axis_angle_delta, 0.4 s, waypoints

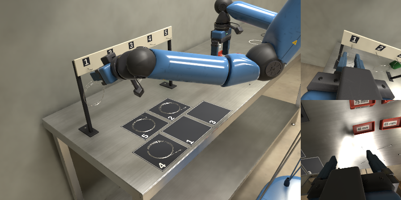R 529 -33 132, 0 0 -100, 0 -100 0, 94. L 628 576 246, 93 -5 -37, 0 -99 14, 26. Base. Camera 2 996 553, 61 -62 -49, -74 -67 -7

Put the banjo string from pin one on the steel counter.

right position: 0.0 0.0 0.0
left position: 3.7 0.0 -0.3; gripper: 1.4
base: 0.0 0.0 0.0
